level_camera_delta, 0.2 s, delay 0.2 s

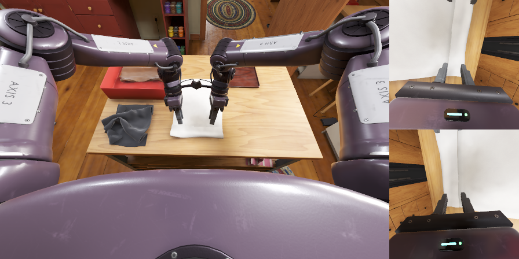R 78 540 334, -14 89 -43, 0 43 90, 33. L -64 540 336, 14 89 -42, 0 -43 -90, 32. Base. Head 0 63. Camera 603, 0 89 46, 100 0 0

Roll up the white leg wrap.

R500490481526500500503 L500490480525500500503 B500500500 E500500
